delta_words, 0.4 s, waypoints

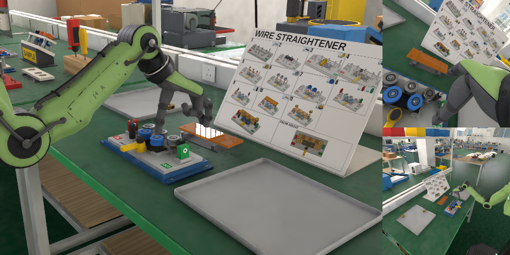R -18 329 888, 0 100 0, 86 0 51, 96, tips 15 -12 123, 24 106 124, 6 106 126, -10 40 66. Base. Camera 423, 0 35 94, 100 -1 0

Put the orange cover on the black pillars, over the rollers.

R right 4 up 14 away 10 ccw 1 close 15t500512502i500488501m500489500r500500500 B500500500
